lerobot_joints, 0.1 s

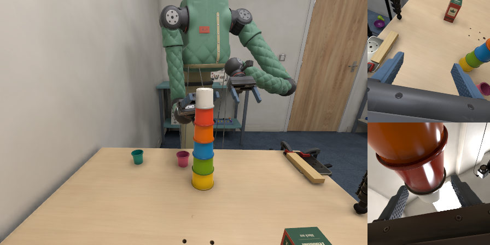R joints 2 -4 9 104 -43 22 44, 795 -276 318, 85 8 51, -9 100 0, 77. L joints 34 25 -65 123 -6 -88 -116, 669 -30 261, 79 -7 -61, -9 -100 0, 86. Torso joints 831. Camera 1275 -456 426, -91 22 -35, 24 97 -2
{"right_j1.pos": 1.9, "right_j2.pos": -3.9, "right_j3.pos": 9.1, "right_j4.pos": 103.8, "right_j5.pos": -42.6, "right_j6.pos": 21.7, "right_j7.pos": 44.5, "right_grip.pos": 70, "left_j1.pos": 33.8, "left_j2.pos": 25.4, "left_j3.pos": -64.8, "left_j4.pos": 122.6, "left_j5.pos": -5.7, "left_j6.pos": -88.2, "left_j7.pos": -116.3, "left_grip.pos": 78, "t1.pos": 830.9}

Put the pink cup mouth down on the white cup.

{"right_j1.pos": -2.9, "right_j2.pos": -3.3, "right_j3.pos": 8.9, "right_j4.pos": 107.9, "right_j5.pos": -41.0, "right_j6.pos": 21.3, "right_j7.pos": 46.3, "right_grip.pos": 70, "left_j1.pos": 33.8, "left_j2.pos": 25.4, "left_j3.pos": -64.8, "left_j4.pos": 122.7, "left_j5.pos": -5.8, "left_j6.pos": -88.3, "left_j7.pos": -116.3, "left_grip.pos": 78, "t1.pos": 830.9}
